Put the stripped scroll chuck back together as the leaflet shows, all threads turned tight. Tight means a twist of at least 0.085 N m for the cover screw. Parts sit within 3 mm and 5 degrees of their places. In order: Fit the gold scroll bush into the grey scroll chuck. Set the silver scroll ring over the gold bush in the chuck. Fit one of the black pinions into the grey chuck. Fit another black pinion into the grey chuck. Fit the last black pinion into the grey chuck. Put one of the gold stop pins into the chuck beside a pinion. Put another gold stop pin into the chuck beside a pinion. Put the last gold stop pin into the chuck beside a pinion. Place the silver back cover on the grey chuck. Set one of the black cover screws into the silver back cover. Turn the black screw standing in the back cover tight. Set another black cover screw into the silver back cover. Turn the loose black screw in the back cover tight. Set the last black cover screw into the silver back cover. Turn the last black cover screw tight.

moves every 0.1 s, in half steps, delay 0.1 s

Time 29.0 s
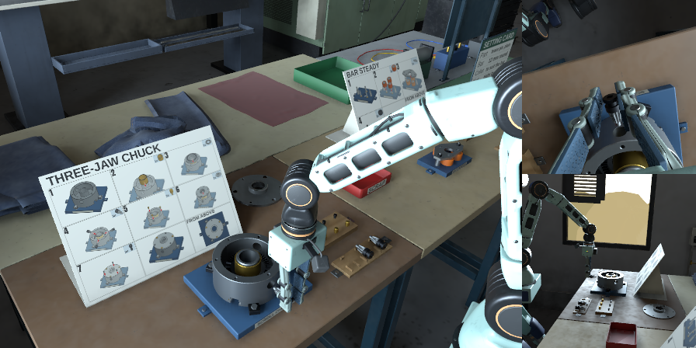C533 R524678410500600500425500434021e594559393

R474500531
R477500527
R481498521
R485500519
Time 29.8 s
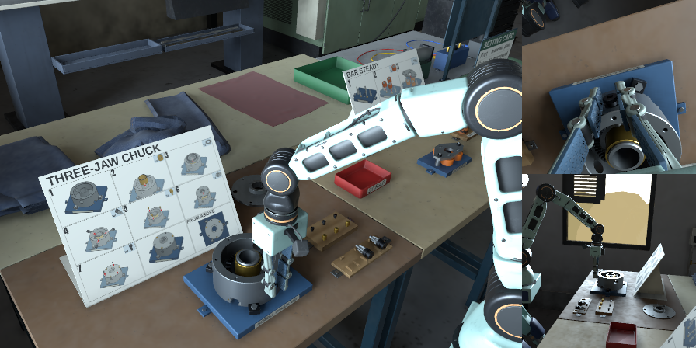C533 R515678420500600500425500434021e586562397

hold
hold
R500500500500500500510
R500500500500500500506
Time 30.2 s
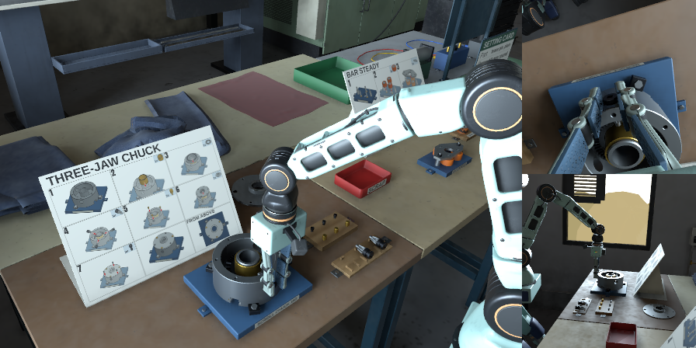C533 R515678420500600500425500434021e587562397

hold
hold
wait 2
R506500492
R513500487500500500488
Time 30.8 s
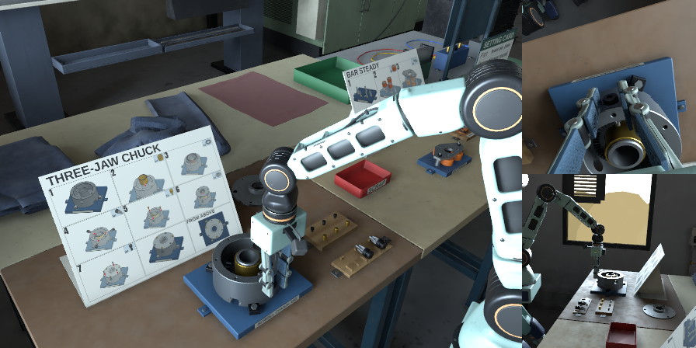C533 R516678420500600500425500434027e587562397

R511500489
hold
hold
hold
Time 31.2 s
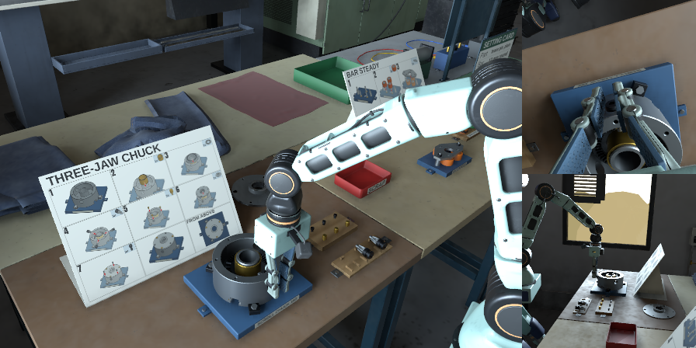C533 R517678418500600500425500434015e588561396

R496500504
R491500510
R491500512
R491500512
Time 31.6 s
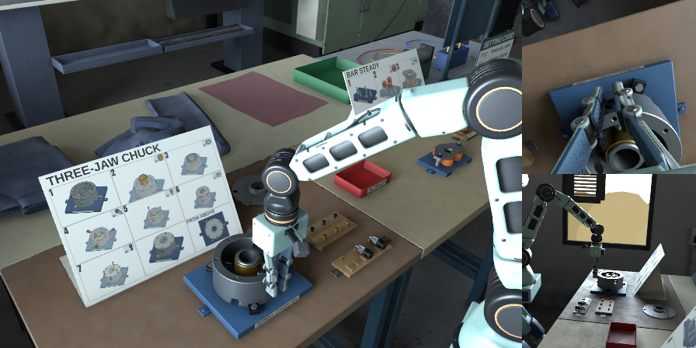C533 R516678419500600500425500434015e587561397

hold
hold
R516496503
R538494510500500500503
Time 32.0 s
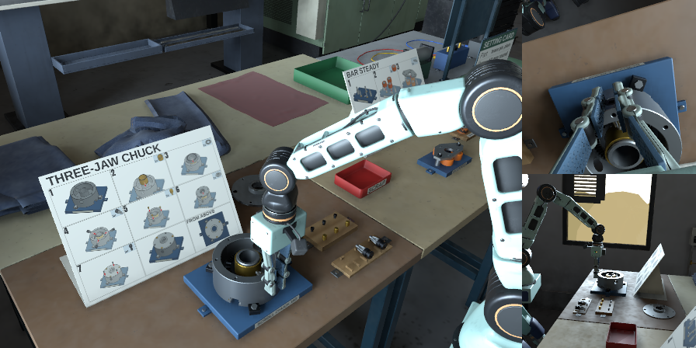C533 R516678420500600500425500434015e587561397

R567494530
R587498553500500500504
R599500567
R604500570500502500503
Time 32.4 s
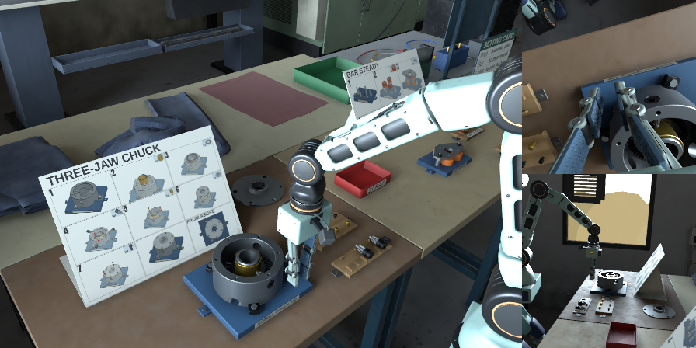C533 R534677430500600500425500434020e598558395

R602500569
R604500572500500498503
R604504572
R602508571
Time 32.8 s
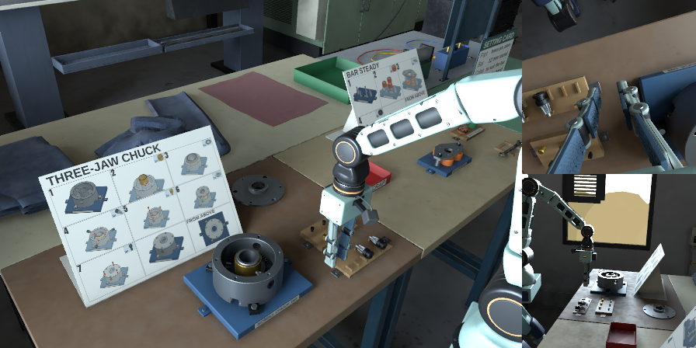C533 R557677445499600499425499434026e606556394

R597518565
R587526559
R564528545
R542524530
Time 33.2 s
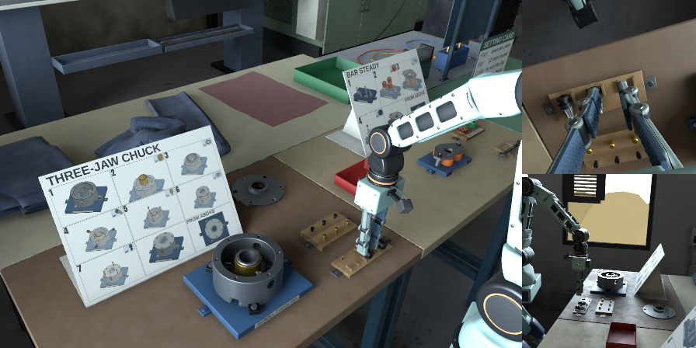C533 R575682458500600499425499434026e607557398

R519514515
R506504504
R500498500502500500500
hold
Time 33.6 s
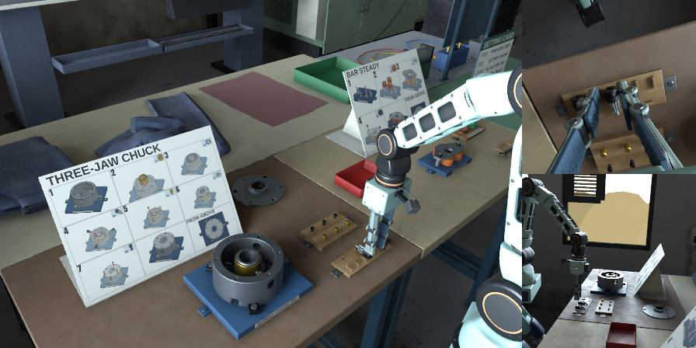C533 R578684460500600500425500434026e607557399

hold
R498518500
R500532500
R500534500
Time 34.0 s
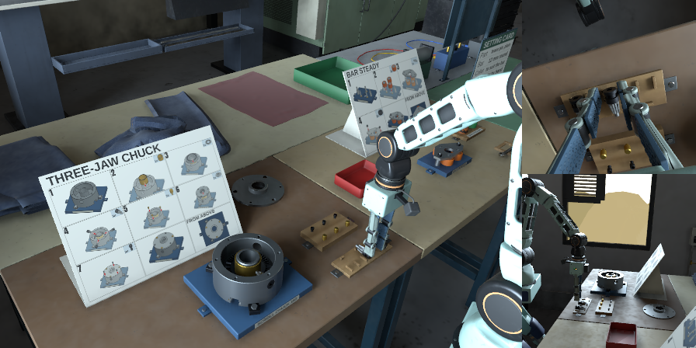C533 R577687460500600500425500434026e606558401

R502528500
R502516500
R500506500
hold
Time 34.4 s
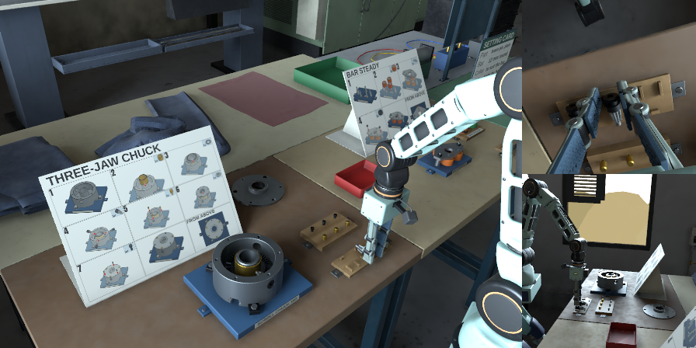C533 R578691460500600500425500434026e604558404

R500500500500500500482
hold
hold
hold
hold
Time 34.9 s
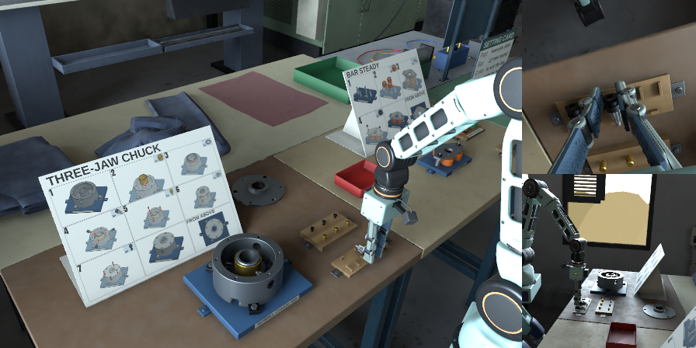C533 R578691460500600500425500434021e604558404

hold
R494480500500504500500
R484458497500510500500
R466436490500522500500
R449424485500536500500
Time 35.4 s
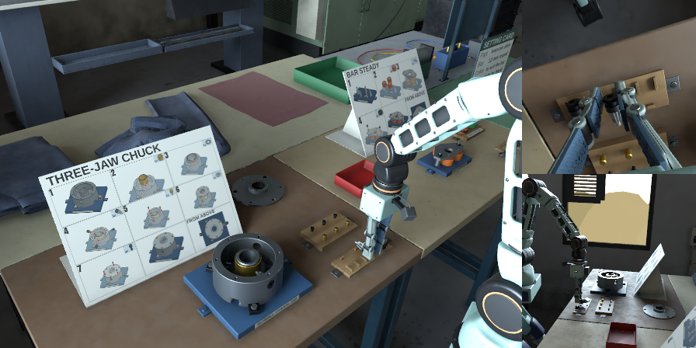C533 R575685459500600500421500439021e606557399

R437412483500542500500
R431410482498546500500
R421418480498550500500
R411432475498550500500
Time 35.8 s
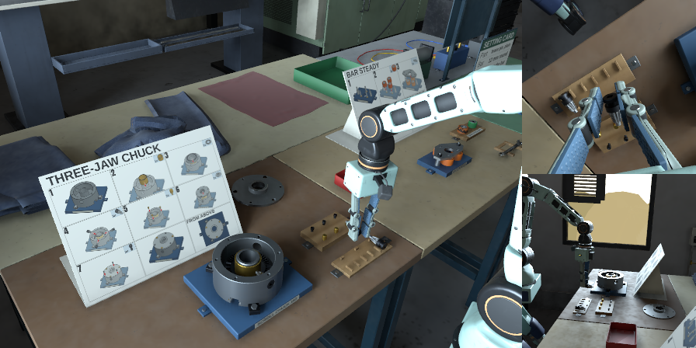C533 R564668456500600501407500463021e609556394

R399452473498550500500
R391470472500550502500
R387488470500550502500
R386496468500548502500
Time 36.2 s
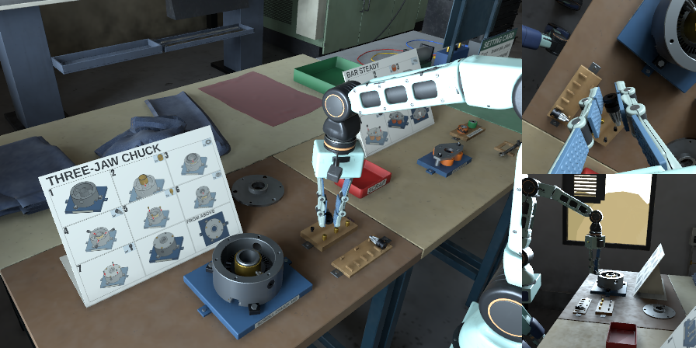C533 R539657450500600500400500504021e600558396

R385500470500548502500
R385500470500548502500
R387502470500546502500
R385502470500546502500
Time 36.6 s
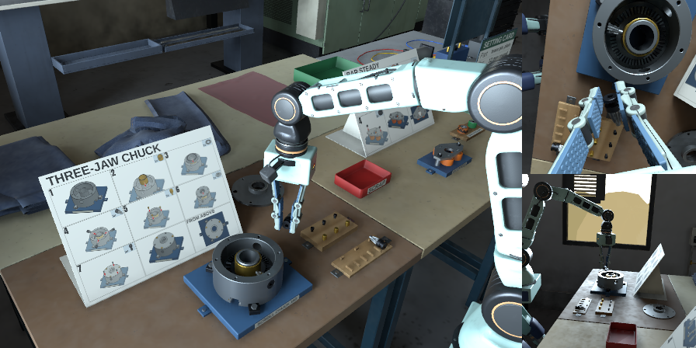C533 R518657444501600500406501535021e589561400

R387500470500546502500
R387500470500548502500
R385502470500548502500
R387508470500548500500
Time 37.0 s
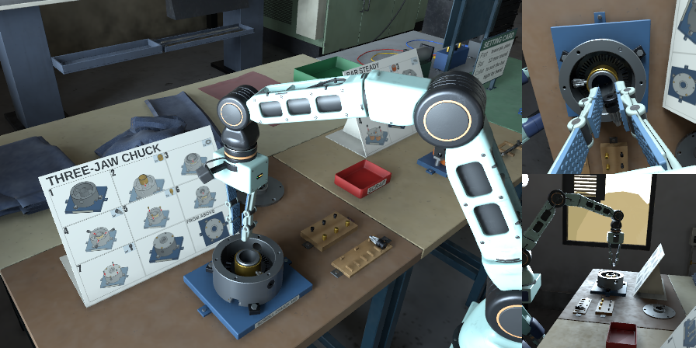C533 R493656437501600500424500565021e572570402

R395528472500554500500
R409554477500556502500
R437574485502552502500
R464582492502546502500
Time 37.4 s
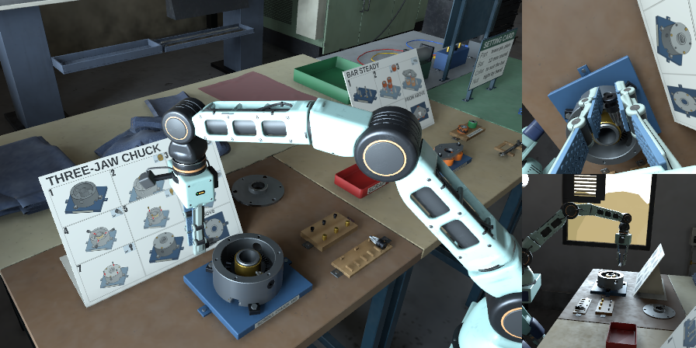C533 R469665431501600499459501591021e550588402

R486568497502534502500
R496548502500522502500
R500522502500510502500
hold
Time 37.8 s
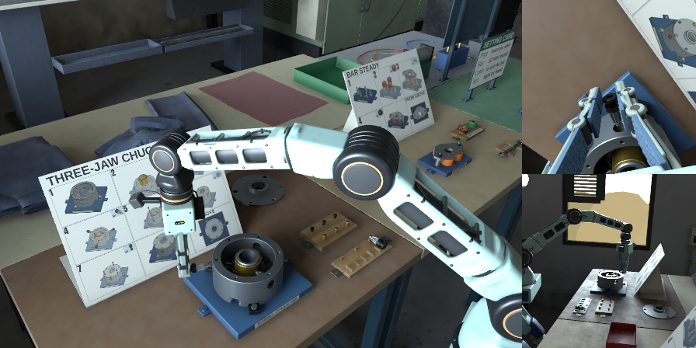C533 R466678430500600500480500598021e547591401

hold
hold
R516500503
R532498508500502500500
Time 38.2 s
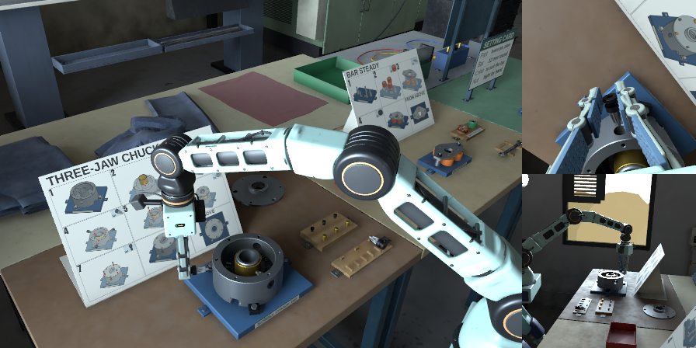C533 R466678430500600500481500598021e547591401

R538496510
R534498508
R528500505
R524498505
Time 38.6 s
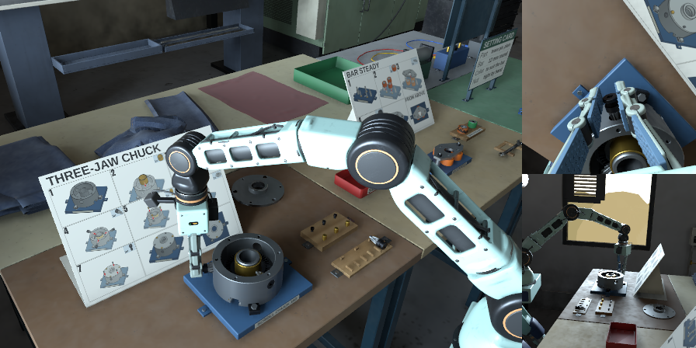C533 R473678432499600500481500598021e552585400

R522498505
R522500503
hold
R504500500
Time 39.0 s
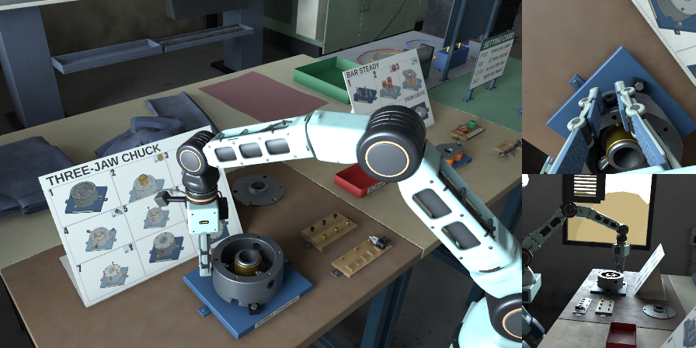C533 R478678433500600500481500598021e555582400

hold
hold
R500500500500500500510
R500500500500500500506
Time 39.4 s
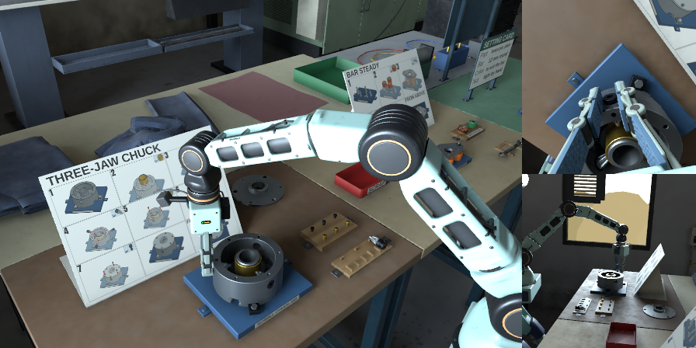C533 R478678433500600500481500598021e555582400

hold
hold
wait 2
R490500497
R482502495500498500487
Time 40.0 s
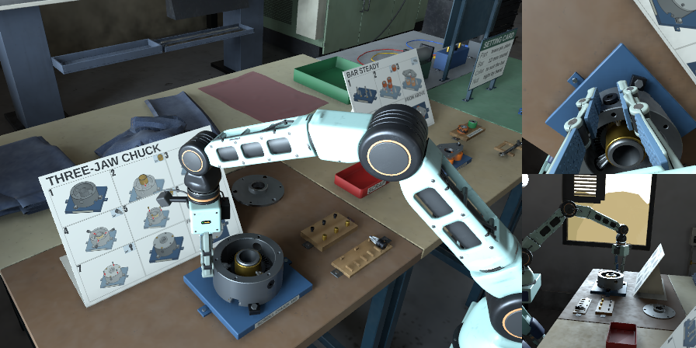C533 R478678433500600500481500598027e555582400

R484502495
hold
hold
R502500500
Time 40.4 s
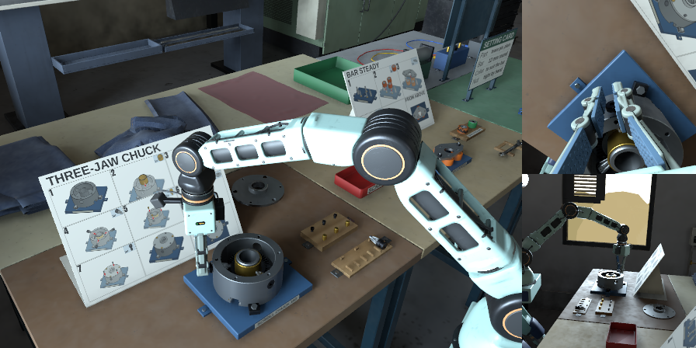C533 R475678432500600500480500598014e554583400

R506500502
R512500503
R514500505
R514500503
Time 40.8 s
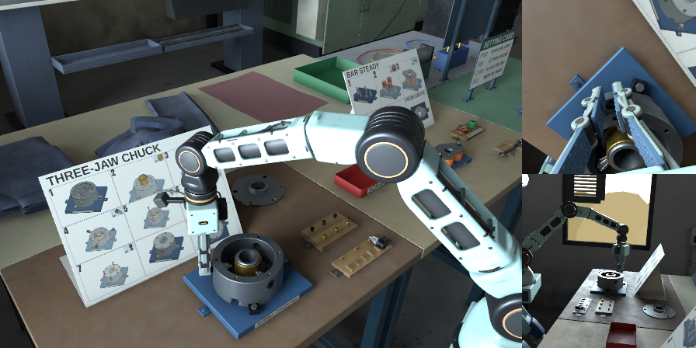C533 R477678432500600500480500598014e555582400

R508500502
hold
hold
R500480500500494498500
